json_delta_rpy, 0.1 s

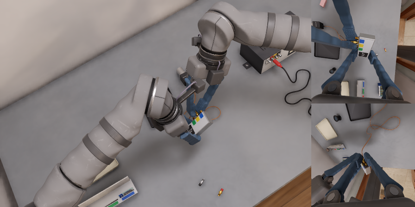R 530 -17 176, -21 38 -90, -1 -92 -39, 7. L 489 21 155, 1 -31 -95, -100 0 -1, 37. Camera 113 148 967, 52 -8 -85, -37 -92 -14

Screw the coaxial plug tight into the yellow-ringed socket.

{"right": {"grip": 0.15}, "left": {"grip": 0.16}}
